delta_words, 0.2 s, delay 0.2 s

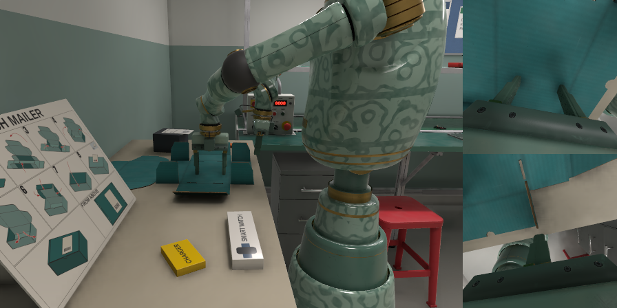R 96 320 1145, -11 99 0, 1 0 100, 0. L -64 346 1002, 0 100 -1, 100 0 -2, 74. Base. Camera 361, 0 28 96, 100 -1 0

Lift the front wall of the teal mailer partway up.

R left 17 up 7 away 1 L right 1 down 10 tipaway 0 B500500500
